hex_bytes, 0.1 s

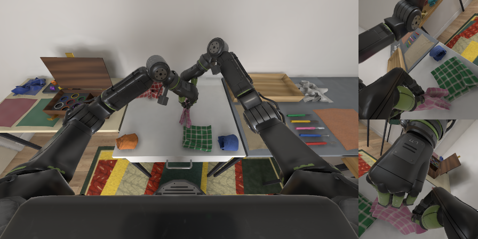R 41 414 448, 0 100 -7, -100 0 1, 0, tips 15 37 126, 20 50 125, 4 50 125, -12 47 121, -27 48 109. L 37 413 361, 0 99 16, -100 0 1, 0, tips 14 -36 125, 21 -49 125, 5 -49 127, -12 -47 122, -27 -49 109. Base. Head 0 55. Camera 1363, 0 82 57, 100 0 0

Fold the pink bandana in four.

8C48107ED800800800FFF8008008008008008008008008008008008008008008008B98197C0800800800FFF800800800800800800800800800800800800800800800800800800800800
